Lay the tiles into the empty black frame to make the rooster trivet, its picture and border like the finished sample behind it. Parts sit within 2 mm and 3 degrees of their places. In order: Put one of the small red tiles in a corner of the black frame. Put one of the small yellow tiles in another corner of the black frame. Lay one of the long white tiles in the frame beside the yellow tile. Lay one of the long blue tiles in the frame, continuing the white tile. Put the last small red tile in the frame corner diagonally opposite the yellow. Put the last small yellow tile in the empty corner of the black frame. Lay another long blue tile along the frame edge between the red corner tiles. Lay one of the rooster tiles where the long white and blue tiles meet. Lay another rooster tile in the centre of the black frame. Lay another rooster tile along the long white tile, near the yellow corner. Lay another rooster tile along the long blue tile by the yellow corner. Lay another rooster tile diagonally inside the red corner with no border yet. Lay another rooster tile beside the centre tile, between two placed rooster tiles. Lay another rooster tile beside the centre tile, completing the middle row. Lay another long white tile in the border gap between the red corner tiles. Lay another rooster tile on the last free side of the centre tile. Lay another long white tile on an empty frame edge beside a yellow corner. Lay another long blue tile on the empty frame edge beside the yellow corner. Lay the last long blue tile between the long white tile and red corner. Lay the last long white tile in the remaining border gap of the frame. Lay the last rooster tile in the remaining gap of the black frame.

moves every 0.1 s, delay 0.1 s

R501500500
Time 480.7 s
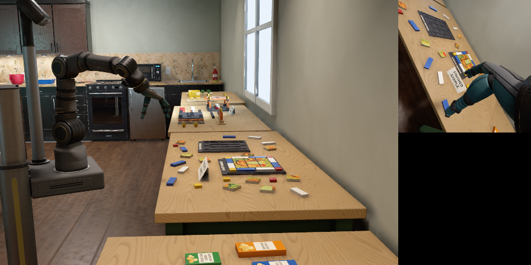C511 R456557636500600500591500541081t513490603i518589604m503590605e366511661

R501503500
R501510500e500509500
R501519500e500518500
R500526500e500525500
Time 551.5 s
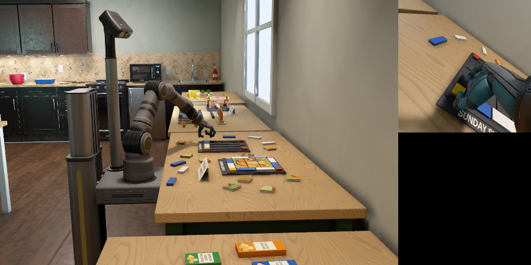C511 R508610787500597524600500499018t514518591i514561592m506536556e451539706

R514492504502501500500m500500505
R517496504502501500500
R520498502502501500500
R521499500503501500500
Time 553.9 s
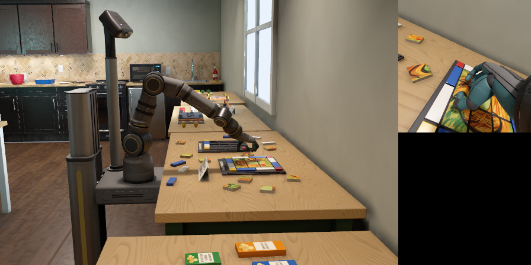C511 R551607685503592540600501491018t514518591i514561592m505536563e454528664

R420472353502501500500
R405482371502501500500
R402493403502500500500
R407499429502500500500
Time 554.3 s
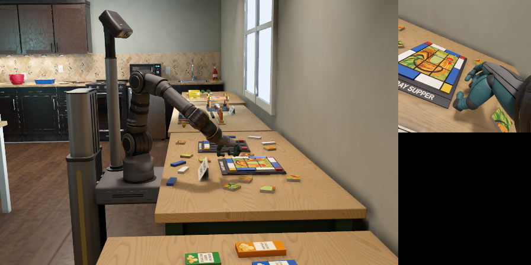C511 R523599631505590542599499490018t514518591i514561592m505536563e443526660

R417500453503501501500
R427501469
R438501483503501502500
R447501492
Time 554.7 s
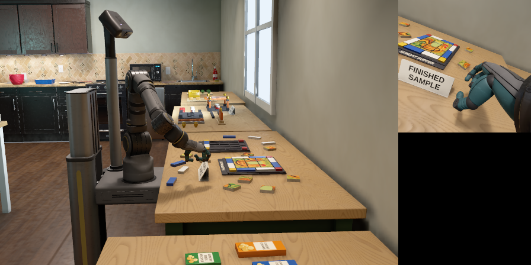C511 R494598615507589545599498488018t514518591i514561592m505536563e438525659

R455511499503500501500
R462525504503501501500
R470531507
R476528508502501501500
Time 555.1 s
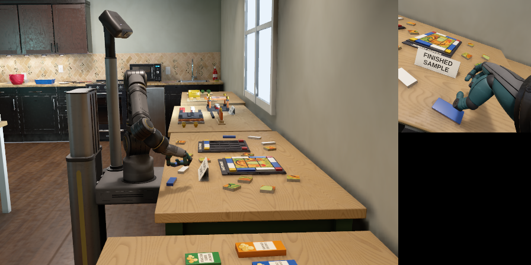C511 R479604615507588548599499487018t514518591i514561592m505536563e435525660

R483522508
R489518506
R495515504501500500500
R498511502
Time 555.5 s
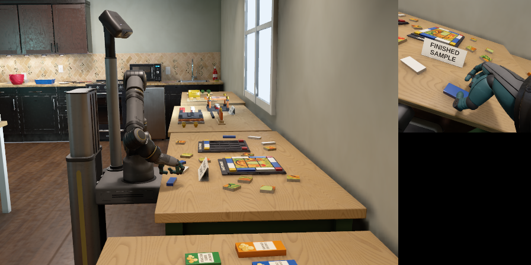C511 R473611617507587549599500486018t514518591i514561592m505536563e435526658

R500507500
hold
hold
hold
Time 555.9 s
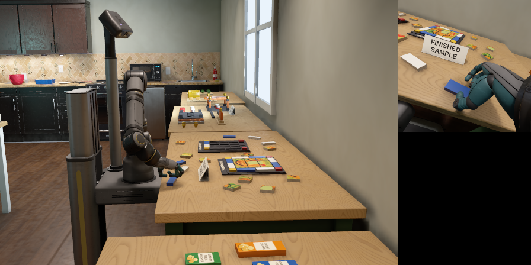C511 R472614618507587550599500486018t514518591i514561592m505536563e436526656

hold
hold
R501500501
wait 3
R501501500
hold
R501501500
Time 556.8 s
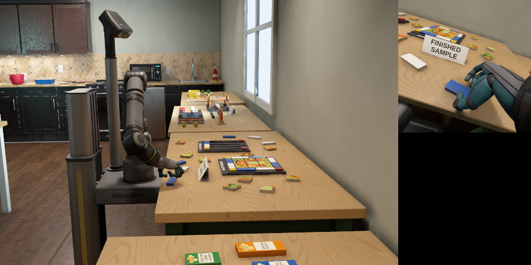C511 R472614618507587550599500486018t514518591i514561592m505536563e436526656

hold
hold
R500506500
R500510501
R500512500
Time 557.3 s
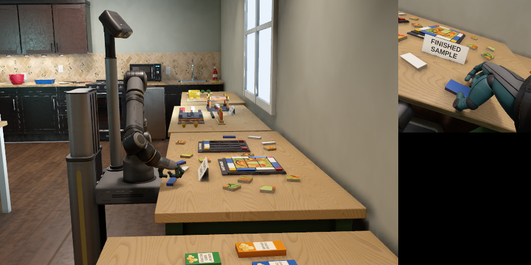C511 R472615618507587550599499486018t514518591i514561592m505536563e436526656

R501510500
R501507500
R501503500
hold
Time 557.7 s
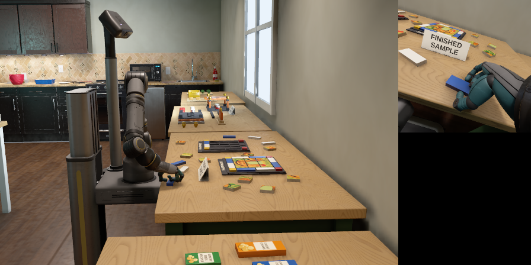C511 R472618618507586550599500486018t514518591i514561592m505536562e437527653

R501501500500500501500
hold
Rm499501500
Rt500503500i500497500
Rt501509500i501491500m500500501
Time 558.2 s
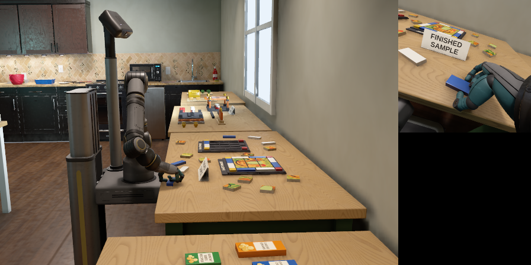C511 R472618618507587549599500486018t514518591i514561592m505536562e437527653

Rt500506500i500497500
Rt500502499i500498499m500500499
R500500500t500502498i500497497m500500497
R500498500
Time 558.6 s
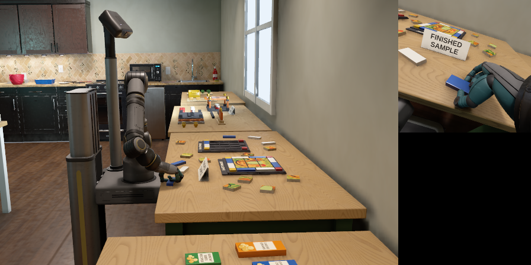C511 R472618618507587549599500486013t514522591i514558592m505536562e437527653

R501489500t501504499i501496499m500500497
R505459499i500497500m500500497
R511433499t501502500i500498500
R520440499
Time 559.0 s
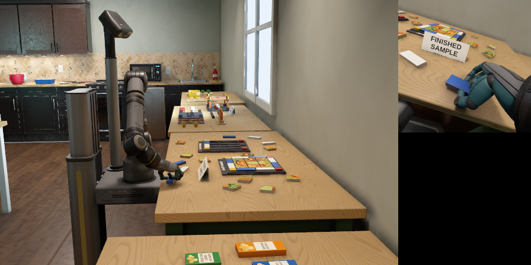C511 R473614618507587550599500486012t514522590i514557591m505537558e436526656

R531467500500499500500t500502499
R544490501t500503499i501497499
R556498504501498500500m500501499
R566500510t500504499i500496499m500501498
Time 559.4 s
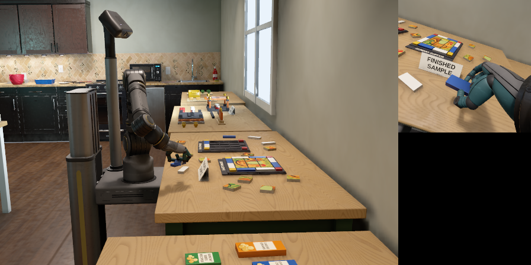C511 R482599618506587549599500487012t514522590i514557592m505537557e434525663

R574500517500498499500i500496498
R581500529m500500498
R587500540500499499500t501505498i501495498m500500498
R590500555
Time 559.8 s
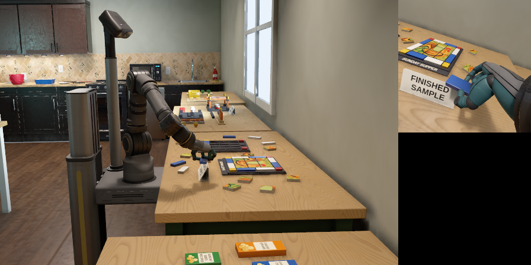C511 R507599623505587550599501490012t514522590i514557591m505538555e440526659

R591503567500499499500
R587514582
R580526593500499499500
R570526602500499499500
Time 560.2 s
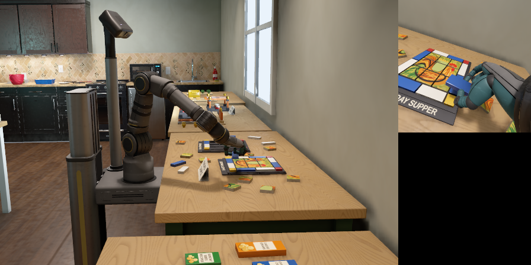C511 R538600644504586550600501491012t514522590i514557591m505538553e449528657

R559517606
R546507607500499499500
R535502605500499499500
R524500599500499499500
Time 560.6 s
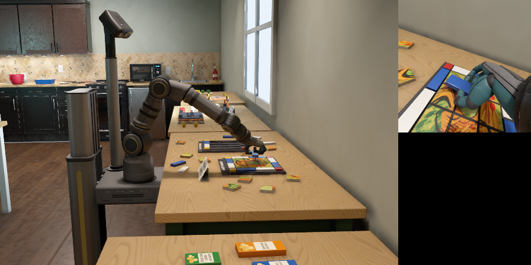C511 R560607680503586550600501493012t514522590i514557591m505538553e463532660

R515499593500499499500
R506499584500499499500
R500499577500498499500
R494499568
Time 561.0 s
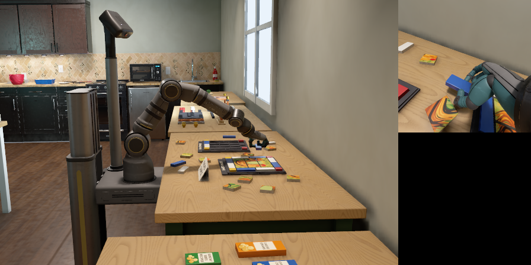C511 R567607713502587550600501495012t514522590i514557591m505538553e470536673

R490499560t500503499i501497499
R486499552500499500500i500498499m500500501
R484499546500498500500m500500502
R483499540m500499503
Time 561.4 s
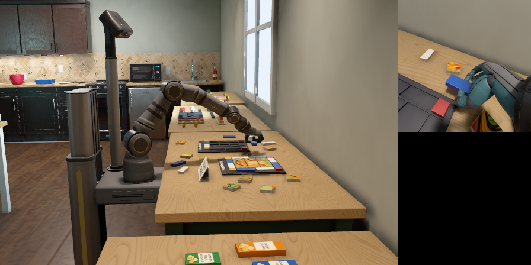C511 R564607736501587550600500496012t514522590i515557591m505538553e469538684

R482500535500498499500
R483501528
R484503522
R488507515500499500500
